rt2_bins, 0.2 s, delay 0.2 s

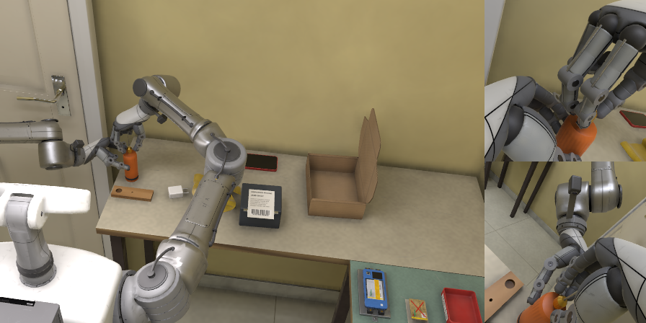R 698 7 125, 1 1 -100, -22 98 0, 20, tips 16 33 134, 26 69 135, 7 69 135, -11 44 71. L 697 16 70, 3 -87 -50, -100 -3 -1, 34, tips 15 -26 134, 26 -76 135, 6 -75 135, -11 -47 60. Base. Camera -602 -423 1241, 76 5 -65, 12 -99 6

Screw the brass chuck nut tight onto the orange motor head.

0 128 129 128 128 129 152 206 128 128 128 128 128 128 128 128 128 128 128 128 128 129 128 128 128 128 208 128 128 128 128 128 128 128 128 128 128 128 128 128 128 128
